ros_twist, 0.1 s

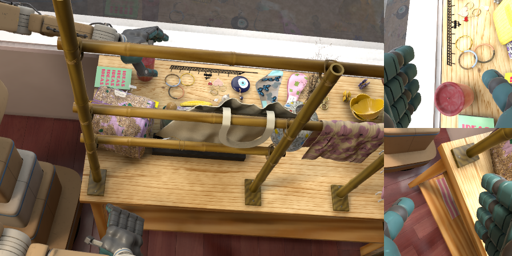R 506 -164 877, -31 58 -75, 31 81 50, 103, tips 0 -68 181, 43 60 184, 14 60 184, -14 60 184, -43 60 184. L 513 488 938, 58 37 -72, 13 -92 -37, 103, tips 0 69 181, 43 -60 184, 14 -60 184, -14 -60 184, -43 -60 184. Camera 646 -526 2448, 3 44 -90, 98 15 11

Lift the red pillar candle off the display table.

right_twist: {linear: {x: -0.217, y: 0.091, z: -0.069}, angular: {x: 0.48, y: 0.66, z: -0.32}}
right_gripper: {position: 0.087}
right_thumb: {thumb_x: 0.000, thumb_y: 0.030, thumb_z: 0.000}
right_index: {index_x: 0.000, index_y: 0.032, index_z: -0.001}
right_middle: {middle_x: 0.000, middle_y: 0.032, middle_z: -0.001}
right_ring: {ring_x: 0.000, ring_y: 0.032, ring_z: -0.001}
right_little: {little_x: 0.000, little_y: 0.032, little_z: -0.001}
left_twist: {linear: {x: -0.133, y: 0.011, z: -0.041}, angular: {x: 0.22, y: -0.72, z: -0.18}}
left_gripper: {position: 0.089}
left_thumb: {thumb_x: 0.000, thumb_y: -0.026, thumb_z: 0.000}
left_index: {index_x: 0.000, index_y: -0.038, index_z: 0.000}
left_middle: {middle_x: 0.000, middle_y: -0.038, middle_z: 0.000}
left_ring: {ring_x: 0.000, ring_y: -0.038, ring_z: 0.000}
left_little: {little_x: 0.000, little_y: -0.038, little_z: 0.000}
